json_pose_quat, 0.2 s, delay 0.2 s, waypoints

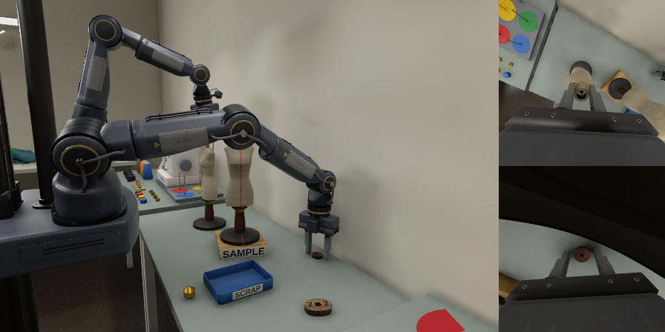R 654 -278 15, -1 0 -100, 38 -92 0, 48. L 473 140 349, 16 6 -98, 36 -93 0, 27. Base. Camera 71 -928 429, 47 87 -17, 88 -47 0
{"right": {"position": [0.654, -0.278, 0.015], "rotation": [0.000, -0.981, -0.195, 0.005], "gripper": 0.048}, "left": {"position": [0.473, 0.140, 0.349], "rotation": [0.017, -0.980, -0.181, -0.086], "gripper": 0.027}, "base": [0.000, 0.000, 0.000]}

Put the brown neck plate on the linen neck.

{"right": {"position": [0.654, -0.278, 0.014], "rotation": [0.002, -0.980, -0.199, 0.000], "gripper": 0.024}, "left": {"position": [0.472, 0.140, 0.327], "rotation": [0.013, -0.979, -0.184, -0.088], "gripper": 0.023}}
